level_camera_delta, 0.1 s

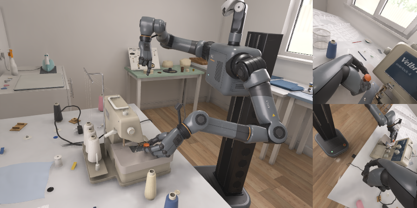R -59 239 1142, -28 83 49, 26 55 -79, 0, tips 35 77 95, 30 110 121, 6 40 65, -13 38 60. L -7 445 639, -83 50 26, 19 -19 96, 6, tips 16 -29 123, 25 -59 125, 6 -45 64, -14 -43 57. Base. Camera 1312, 2 38 92, 100 -6 0

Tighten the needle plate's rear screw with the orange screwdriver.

R500500500t500500500i500500500m500500500r500500500 L499500495500516499494t507475491i498522490m500500500r500500500 B500500500
